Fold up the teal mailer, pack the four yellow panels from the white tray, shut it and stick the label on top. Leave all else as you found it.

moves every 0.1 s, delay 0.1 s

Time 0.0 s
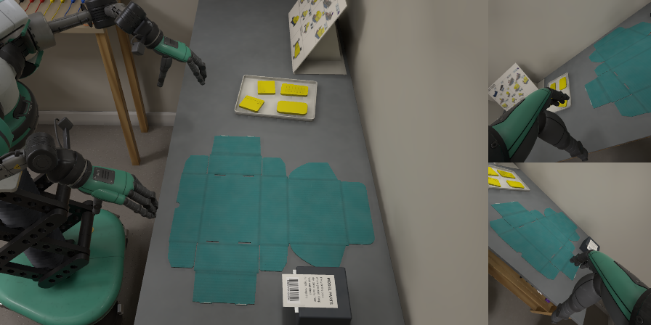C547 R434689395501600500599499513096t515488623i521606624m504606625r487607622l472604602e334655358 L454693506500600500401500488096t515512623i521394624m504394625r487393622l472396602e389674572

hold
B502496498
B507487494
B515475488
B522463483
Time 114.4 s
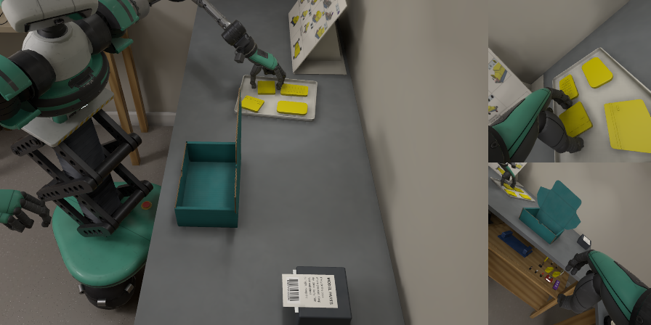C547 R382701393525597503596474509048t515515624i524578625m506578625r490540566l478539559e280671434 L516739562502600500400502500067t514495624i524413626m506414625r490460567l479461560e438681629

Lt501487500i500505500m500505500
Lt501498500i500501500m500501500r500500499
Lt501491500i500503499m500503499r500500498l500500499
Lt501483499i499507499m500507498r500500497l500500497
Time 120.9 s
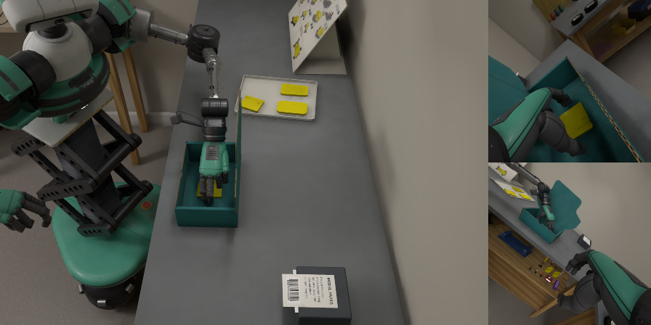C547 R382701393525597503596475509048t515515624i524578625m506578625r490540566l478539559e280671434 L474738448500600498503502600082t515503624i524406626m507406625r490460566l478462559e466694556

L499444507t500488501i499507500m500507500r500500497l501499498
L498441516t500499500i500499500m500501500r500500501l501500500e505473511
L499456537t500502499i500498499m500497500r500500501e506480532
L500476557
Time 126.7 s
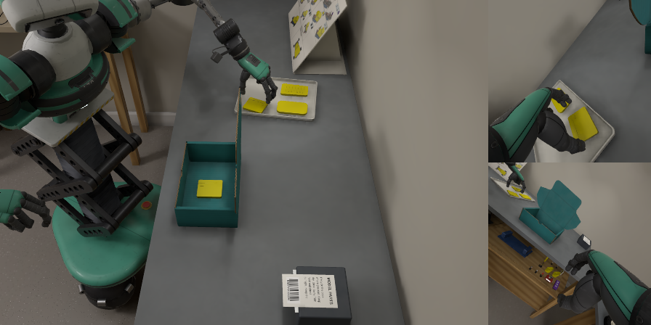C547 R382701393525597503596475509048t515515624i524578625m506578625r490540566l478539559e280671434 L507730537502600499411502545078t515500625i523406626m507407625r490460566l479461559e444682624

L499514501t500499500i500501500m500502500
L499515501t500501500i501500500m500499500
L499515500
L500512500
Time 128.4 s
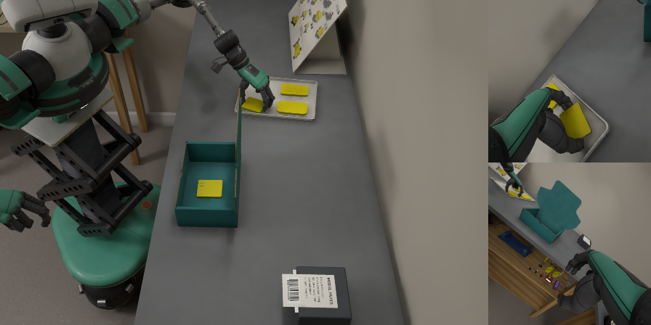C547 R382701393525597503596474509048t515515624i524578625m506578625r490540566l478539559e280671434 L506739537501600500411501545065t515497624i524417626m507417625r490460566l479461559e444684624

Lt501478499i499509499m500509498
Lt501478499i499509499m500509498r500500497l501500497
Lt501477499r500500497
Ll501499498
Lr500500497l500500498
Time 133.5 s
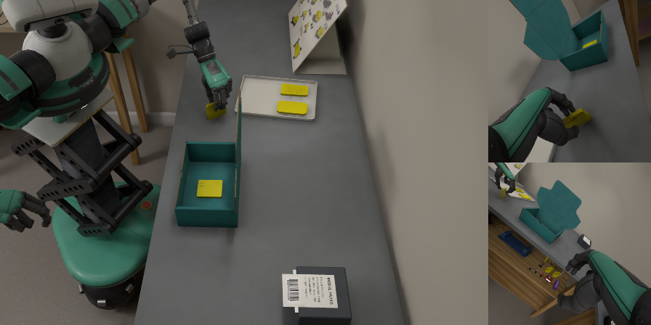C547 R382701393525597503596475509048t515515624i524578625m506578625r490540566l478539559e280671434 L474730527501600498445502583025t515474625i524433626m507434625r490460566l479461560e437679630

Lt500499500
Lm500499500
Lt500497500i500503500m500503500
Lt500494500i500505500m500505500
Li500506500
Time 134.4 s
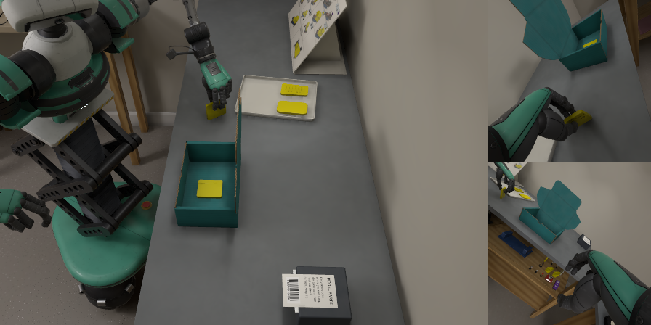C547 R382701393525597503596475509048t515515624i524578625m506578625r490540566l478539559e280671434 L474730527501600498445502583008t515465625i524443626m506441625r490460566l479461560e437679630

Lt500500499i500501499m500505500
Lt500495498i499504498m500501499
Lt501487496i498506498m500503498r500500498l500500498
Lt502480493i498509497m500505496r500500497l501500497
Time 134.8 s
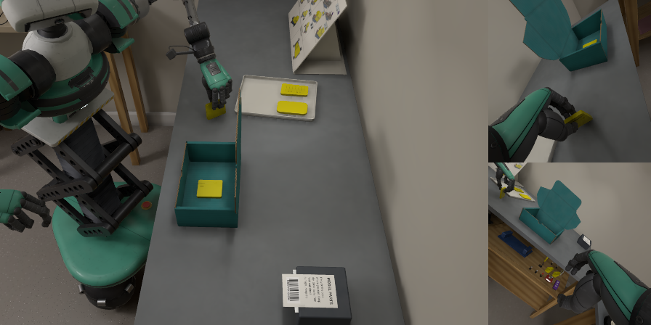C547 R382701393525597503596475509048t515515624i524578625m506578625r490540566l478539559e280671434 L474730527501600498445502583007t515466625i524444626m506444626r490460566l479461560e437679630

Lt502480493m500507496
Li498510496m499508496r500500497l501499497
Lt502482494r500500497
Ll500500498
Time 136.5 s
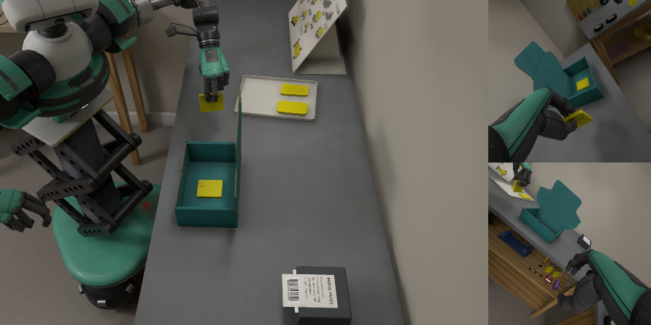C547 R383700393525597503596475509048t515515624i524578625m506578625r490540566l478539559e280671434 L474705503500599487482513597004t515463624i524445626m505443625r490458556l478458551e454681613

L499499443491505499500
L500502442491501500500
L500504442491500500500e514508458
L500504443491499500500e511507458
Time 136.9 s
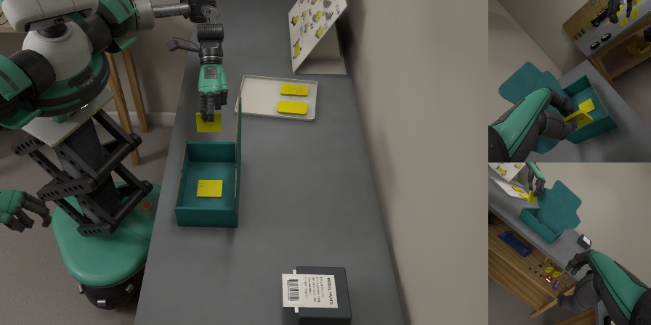C547 R382701393525597503596475509048t515515624i524578625m506578625r490540566l478539559e280671434 L473704479499597475493525597004t515463624i524445626m505443625r490458556l478458551e464685595

L500507443490499500500e507510459
L499510444489499500500e504513459
L498515445489499500500e501516461
L498521447489499500500e498519462
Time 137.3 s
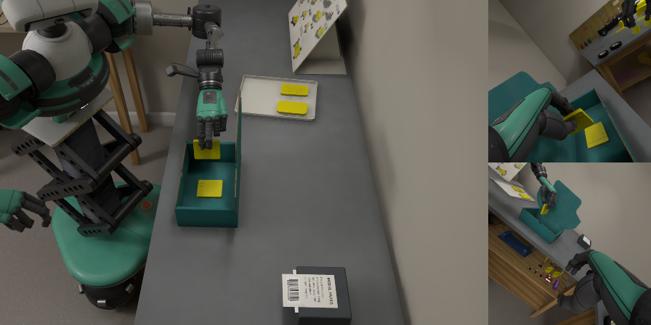C547 R382700393525597503596475509048t515515624i524578625m506578625r490540566l478539559e280671434 L473707455498593463493537593004t515463624i524445626m505443625r490458556l478458551e467689577

L499530453489499501500
L500537462491499501500
L500538478494499500500
L500532490
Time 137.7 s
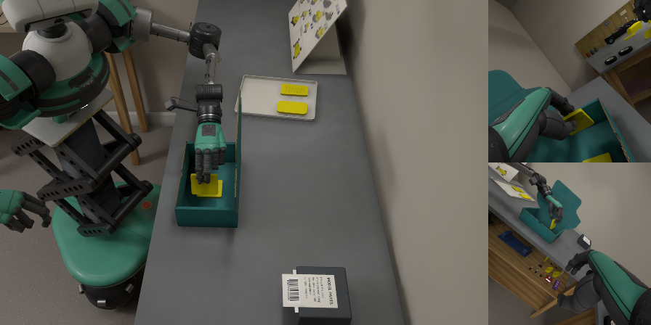C547 R382701393525597503596475509048t515515624i524578625m506578625r490540566l478539559e280671434 L473718435498587451492549587004t515462624i524445626m505443625r490458556l478458551e466698563

L501519498
L500507500499500500500
hold
hold
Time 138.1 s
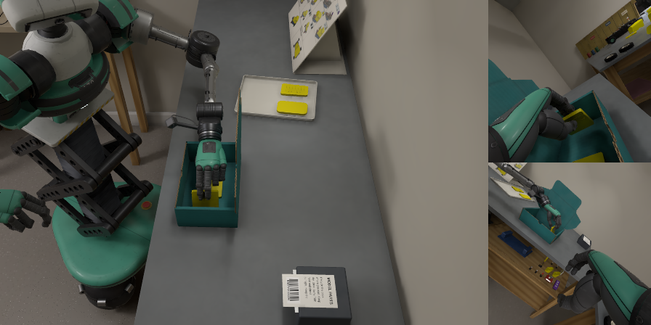C547 R382701393525597503596475509048t515515624i524578625m506578625r490540566l478539559e280671434 L473726432498586449492551586004t515462624i524445626m505443625r490458556l478458551e464702561

L500502499497500500500
L500505498495500500500
L500508497493501500500
L500508496492501499500
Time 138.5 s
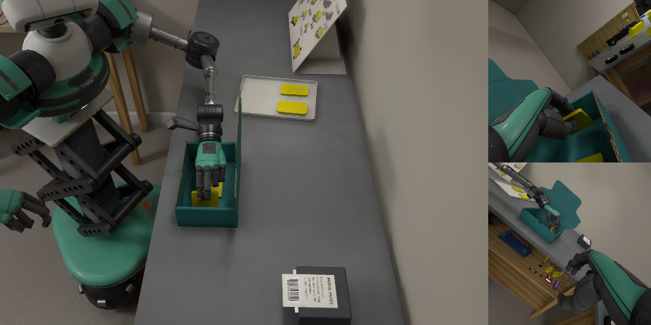C547 R382701393525597503596475509048t515515624i524578625m506578625r490540566l478539559e280671434 L473727431498584445492554584004t515462624i524445626m505443625r490458556l478458551e464704561

L499507496493501499500
L499505497494501500500
L500506499496500500500
L500508500497500500500
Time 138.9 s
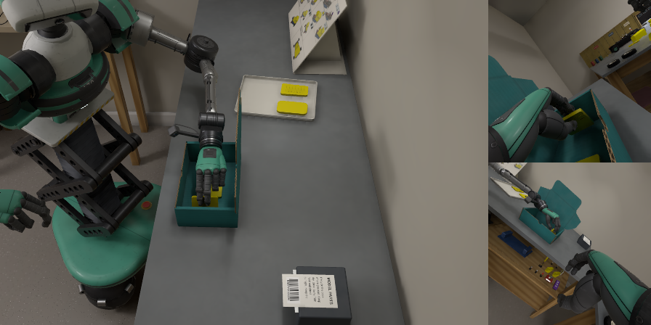C547 R382701393525597503596475509048t515515624i524578625m506578625r490540566l478539559e280671434 L472730429498578437494562578004t515462624i524445626m505443625r490458556l478458551e462707561

hold
L500501500
hold
hold
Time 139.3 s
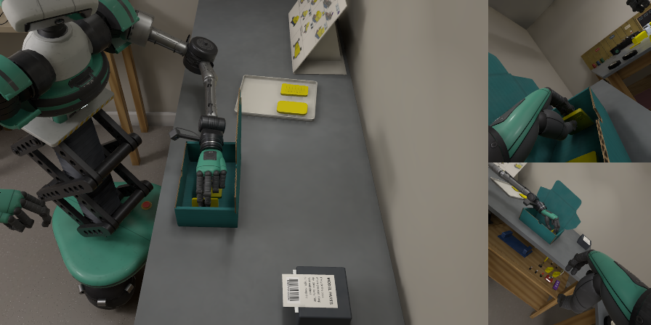C547 R382701393525597503596475509048t515515624i524578625m506578625r490540566l478539559e280671434 L473731429498576435494565576004t515462624i524445626m505443625r490458556l478458551e462709562

Lt501492497i499506498m500504498
Lt500501500i500501500m500501500
Li500499500m500499500
Lt500501500i500498500m500498500
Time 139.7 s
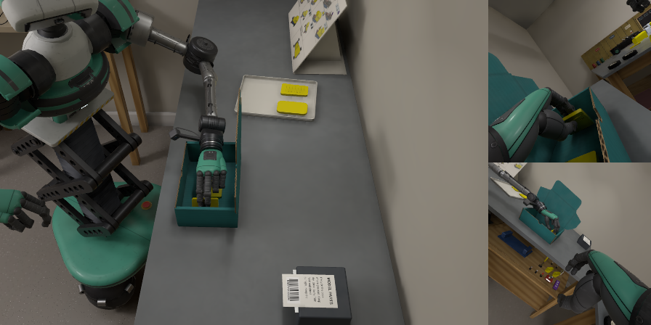C547 R382701393525597503596475509048t515515624i524578625m506578625r490540566l478539559e280671434 L473731429498576435494564576006t515464624i524444626m505443625r490458556l478458551e462709562

Lt500501500i500497500m500497500
Lt500502500i500497500m500497500
Lt500508500i500490500m500492500r500500503l500501503
Lt500511500i500489499m500490500r500501503
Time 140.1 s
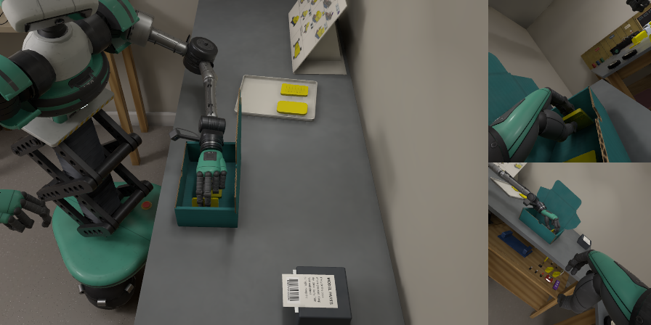C547 R382701393525597503596475509048t515515624i524578625m506578625r490540566l478539559e280671434 L473732429498576436494564576011t515466624i524441626m506439625r490458556l478458551e462709562

Lm501492500r500502507l501502506
hold
Ll500500503
Lr500500502l500500502
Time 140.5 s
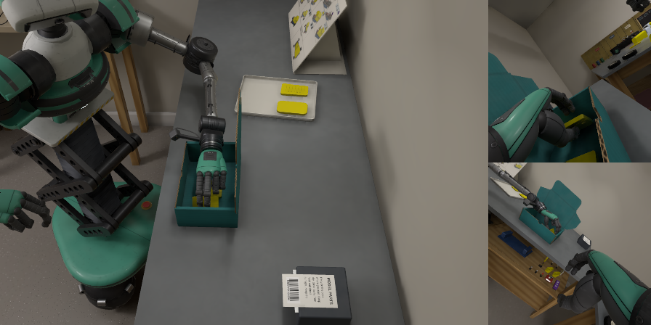C547 R382701393525597503596475509048t515515624i524578625m506578625r490540566l478539559e280671434 L473732429498576435494564576030t514476624i524431625m506430625r490460563l479461557e462709562

Lr500500502l500500502
hold
Lr500500502
L502499500501500500500
L502499501503500500500
L502500501504500500500
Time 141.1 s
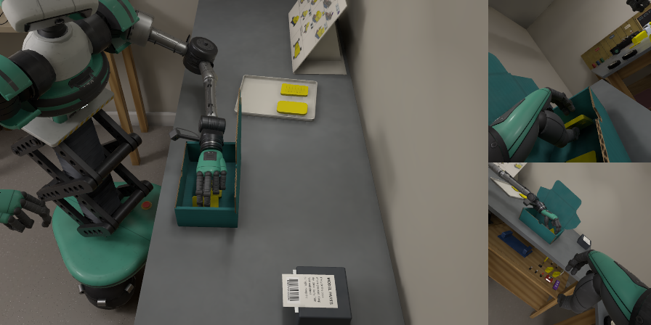C547 R382701393525597503596475509048t515515624i524578625m506578625r490540566l478539559e280671434 L473732429498576436494564576031t514477624i524431625m506430625r490460565l478460559e462709561

L500502502506500500500
L500504503508500499500
L499504505509500499500
L500504506510500500500e504488498
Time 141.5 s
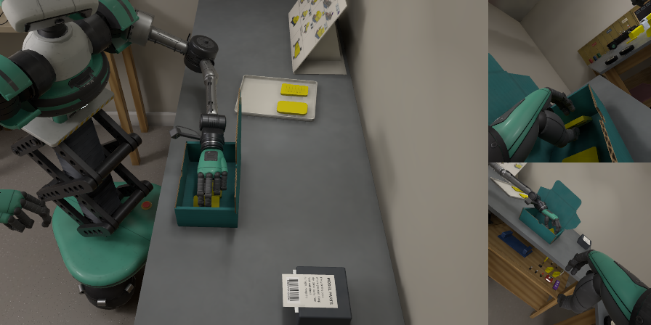C547 R382701393525597503596475509048t515515624i524578625m506578625r490540566l478539559e280671434 L473733430498582442494557582031t514477624i524431625m506430625r490460566l478460559e463706561

L500504506510500500500
L501503507510500499500
L500502508509500499500
L500500508509500500500
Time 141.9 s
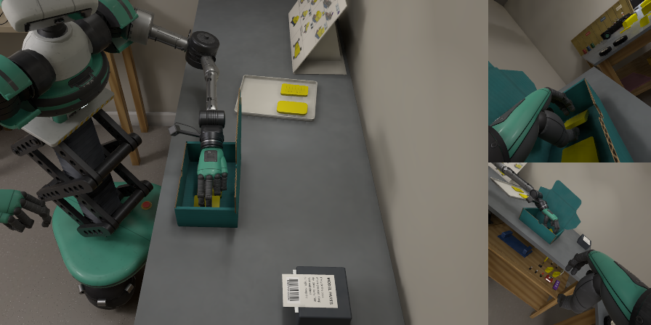C547 R382701393525597503596475509048t515515624i524578625m506578625r490540566l478539559e280671434 L473735433499589454494546589031t514477624i524431625m506430625r490460566l478460559e464702560

L500500509508500500500
L501499510506500500500
L501499509504500500500
hold
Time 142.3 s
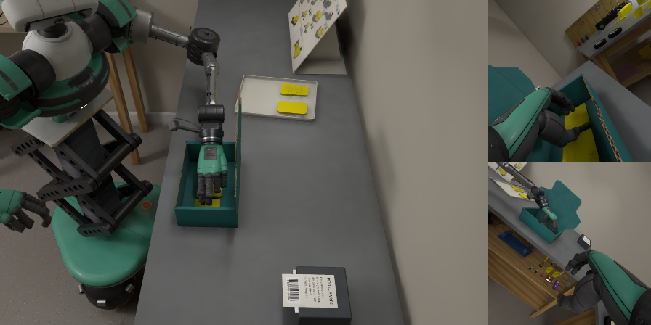C547 R382701393525597503596475509048t515515624i524578625m506578625r490540566l478539559e280671434 L473735437499593464494536593031t514476624i524431625m506430625r490460566l478460559e465699561

hold
hold
hold
hold
L500480507508502498500t501506500i500494500m500494500
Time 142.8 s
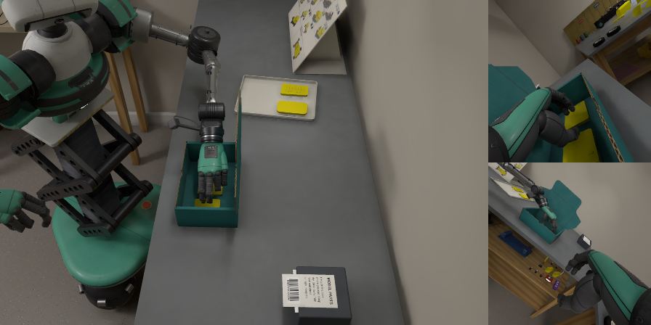C547 R382701393525597503596475509048t515515624i524578625m506578625r490540566l478539559e280671434 L473735438499594466494534594031t514476624i524431625m506430625r490460566l478460559e465699561

L500461515516504497500t501511500i500488500m500488500
L501447526521505495500t500516500i500483500m500484500
L501452537522505496500t500513500i500487500m500487500e506457502
L501465552516503497500
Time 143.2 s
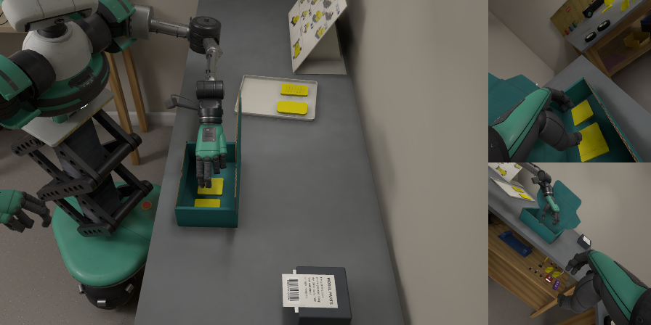C547 R382701393525597503596475509048t515515624i524578625m506578625r490540566l478539559e280671434 L474720447502599487500513599057t515489624i524417625m507417625r490460566l478460559e467689560

L501482563508502499500t500504500
L501493570503501500500
L501497571e493500566
L500499571e486499568
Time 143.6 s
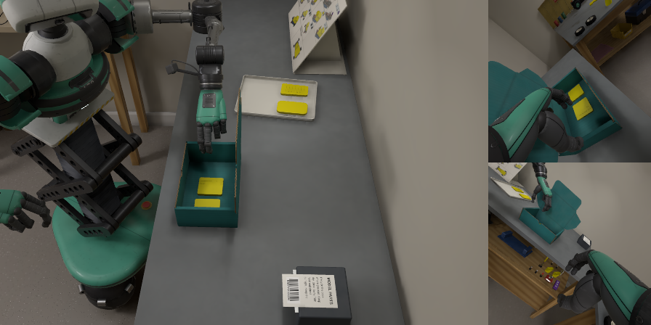C547 R383701393525597503596475509048t515515624i524578625m506578625r490540566l478539559e280671434 L474713472504600497503503600067t515495624i524412625m507412625r490460566l478460559e468682576

L500499570
L501499570
L506499568
L523499559
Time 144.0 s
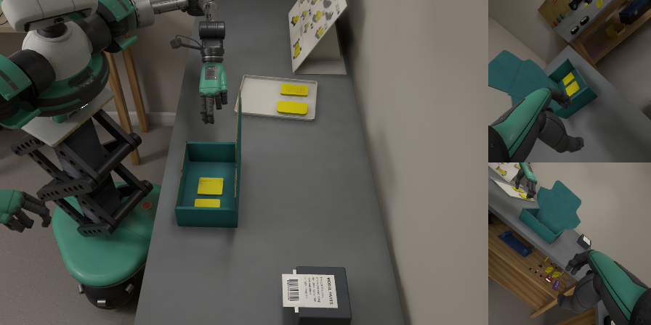C547 R382701393525597503596474509048t515515624i524578625m506578625r490540566l478539559e280671434 L474712497504600497503503600067t515495624i524412625m507412625r490460566l478460559e460682603

L542500548501501500500
L557500535501502500500
L563500526501502500500e506499492
L566500521500502500500
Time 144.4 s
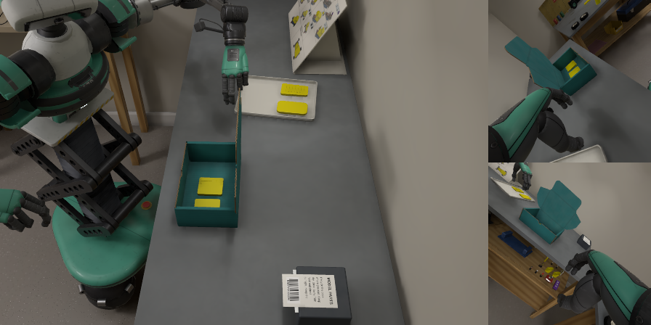C547 R382700393525597503596474509048t515515624i524578625m506578625r490540566l478539559e280671434 L491712519504600497505503600067t515495624i524412625m507412625r490460566l478460559e453681615

L566500520500502499500
L564507521500503499500
L563515520500504498500
L560526519500505498500
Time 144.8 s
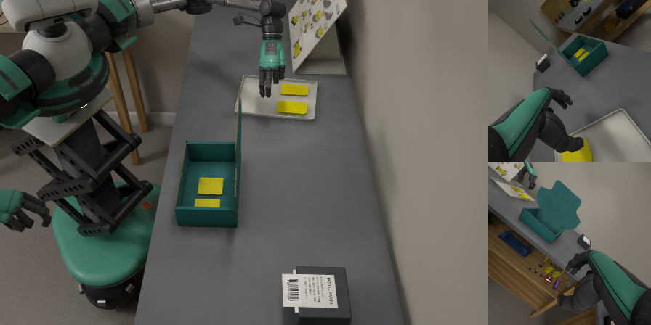C547 R382701393525597503596474509048t515515624i524578625m506578625r490540566l478539559e280671434 L518713528504600497509503600067t515495624i524412625m507412625r490460566l478460559e458682607

L554534516501506497500
L535537511501504498500
L516533505
L505520502
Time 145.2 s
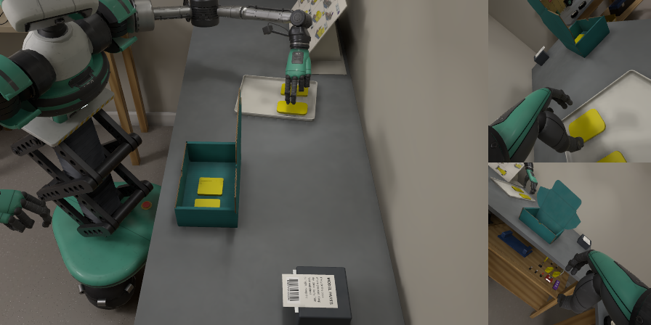C547 R383701393525597503596475509048t515515624i524578625m506578625r490540566l478539559e280671434 L536727534505600496515503599067t515495624i524412625m507412625r490460566l478460559e465685591

L501507501
L500500500500500499500
hold
L500500499
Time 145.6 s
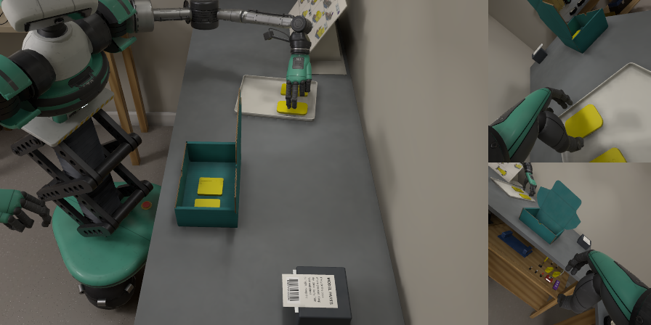C547 R382700393525597503596474509048t515515624i524578625m506578625r490540566l478539559e280671434 L537730534506600497515502599067t515495624i524412625m507412625r490460566l478460559e465687590

L499501495497500500500e500499502
L498501490494499501500
L497502485491499502500
L497504483489499502500
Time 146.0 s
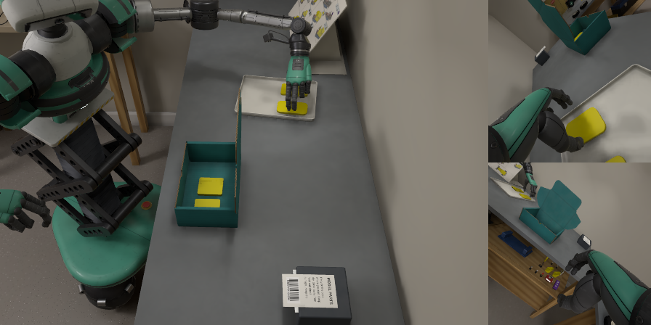C547 R382701393525597503596475509048t515515624i524578625m506578625r490540566l478539559e280671434 L537730531506599491515508599067t515495624i524412625m507412625r490460566l478460559e465687591

L497508485490499501500
L498512489492499501500
L499513494
L499511497
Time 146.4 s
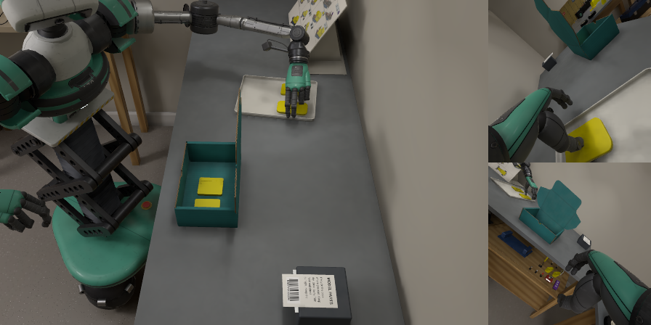C547 R382701393525597503596475509048t515515624i524578625m506578625r490540566l478539559e280671434 L536734525504598479513520597067t515495624i524412625m507412625r490460566l478460559e464691591

L500508499
L500508500
Lt501498500
Lt502498500
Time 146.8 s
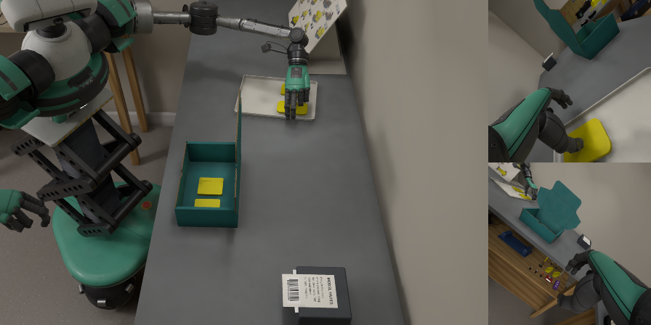C547 R382701393525597503596474509048t515515624i524578625m506578625r490540566l478539559e280671434 L535735525504598479513520597068t514496624i524412625m507412625r490460566l478460559e464692590

hold
L501507504
L501506507t502498501
L501501507
L500496506500500500500t502502501
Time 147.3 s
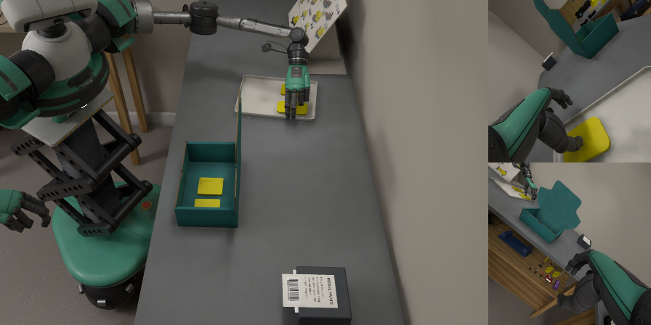C547 R382701393525597503596474509048t515515624i524578625m506578625r490540566l478539559e280671434 L536735526504598480513520597064t514492624i524412625m507412625r490460566l478460559e464692591

L501492511504500499500
L503489517509499499500t501503500
L503489521512499499500t499501499
L502491520512499498500
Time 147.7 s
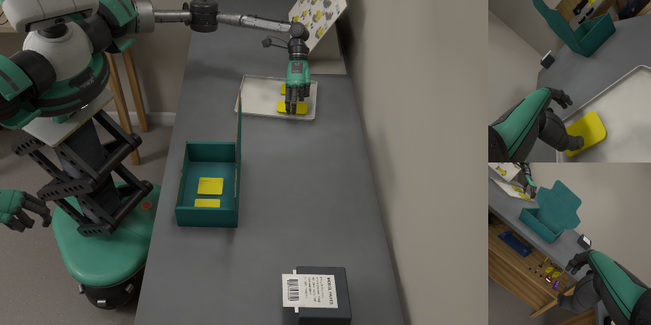C547 R383700393525597503596475509048t515515624i524578625m506578625r490540566l478539559e280671434 L536732531505599486513514598066t516494625i524412625m507412625r490460566l478460559e464690593

L502495513508499499500
L501498506
L500500501
hold
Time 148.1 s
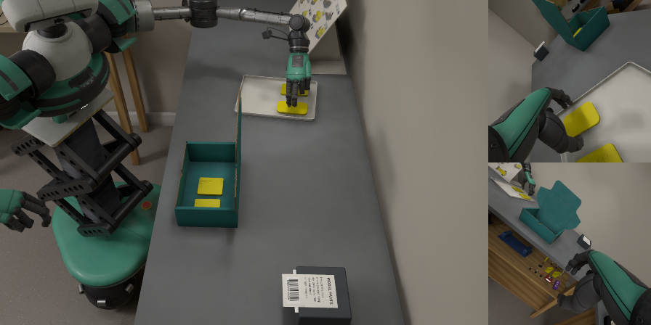C547 R382701393525597503596474509048t515515624i524578625m506578625r490540566l478539559e280671434 L537730537506600497512502599067t515494624i524412625m507412625r490460566l478460559e464687593

L500500499
L500504499
L500509498
L500512497
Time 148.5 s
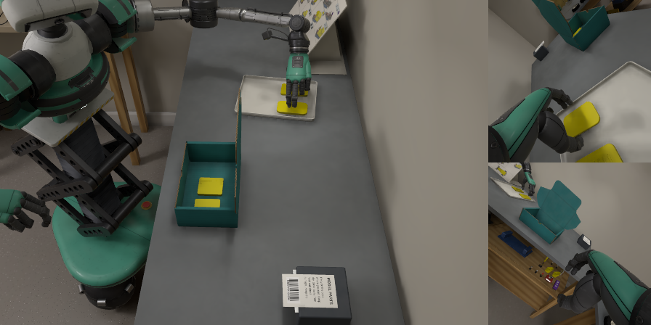C547 R382701393525597503596474509048t515515624i524578625m506578625r490540566l478539559e280671434 L537731537506600497512502599067t515494624i524412625m507412625r490460566l478460559e464687593

L500514497
L499515498
L499515499e500502500
L500512500
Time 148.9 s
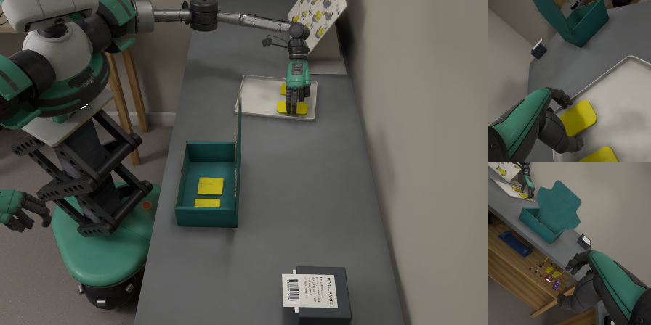C547 R382701393525597503596475509048t515515624i524578625m506578625r490540566l478539559e280671434 L537737536506600497512502599067t515494624i524412625m507412625r490460566l478460559e464689593

L501508500
L500505500
hold
Lt500499501
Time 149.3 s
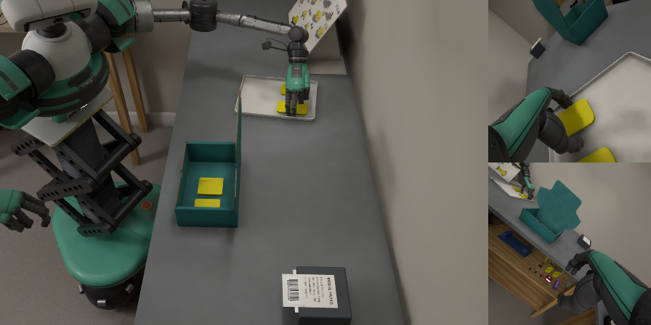C547 R382701393525597503596474509048t515515624i524578625m506578625r490540566l478539559e280671434 L537739535507600498512502599068t515495624i524412625m507412625r490460566l478460559e464690592

Lt500498501
L500505501t500494501i500504500m500503500
Lt500489500i500510500m500508500
Lt500488500i500513500m500512500
L500506500i500507500m500511500
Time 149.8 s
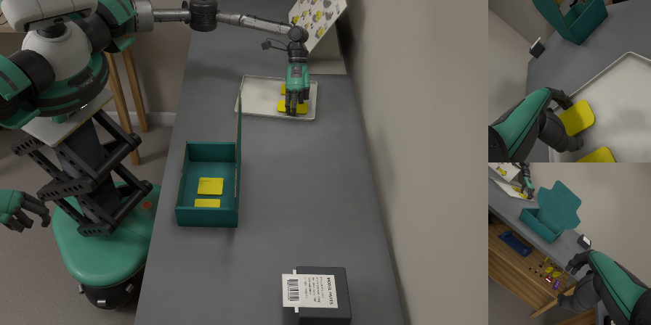C547 R382701393525597503596474509048t515515624i524578625m506578625r490540566l478539559e280671434 L537739536507600498512501599063t515494624i524416625m507415625r490460566l478460559e464689592

Lt501488500i500505500m500505500
Lt501495500i499501500m499500500
Lt501487500i499504500m500503499r500499498l501500498
Lt502480498i499507499m500507498r500500497
Lt502478498i499508499l501499497
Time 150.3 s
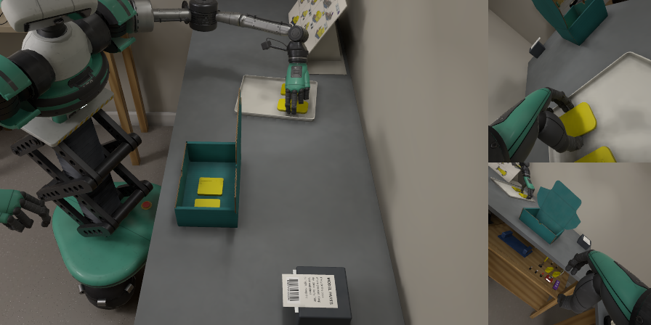C547 R382701393525597503596474509048t515515624i524578625m506578625r490540566l478539559e280671434 L537739536507600498512501599055t514493624i524424625m506422625r490460565l479460558e464689593

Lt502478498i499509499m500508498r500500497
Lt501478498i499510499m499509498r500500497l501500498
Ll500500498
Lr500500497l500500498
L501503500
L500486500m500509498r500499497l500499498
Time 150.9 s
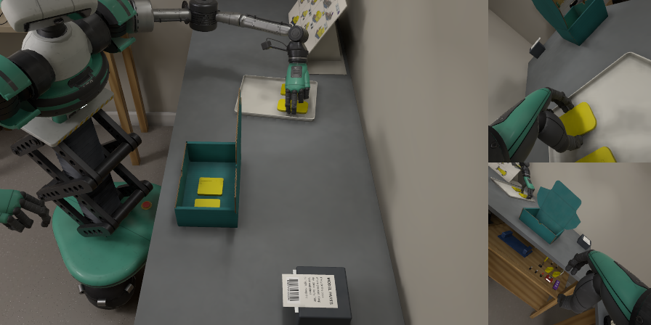C547 R382701393525597503596474509048t515515624i524578625m506578625r490540566l478539559e280671434 L537739536507600498512501599053t515492624i524424626m506423625r490460560l479460554e464689593

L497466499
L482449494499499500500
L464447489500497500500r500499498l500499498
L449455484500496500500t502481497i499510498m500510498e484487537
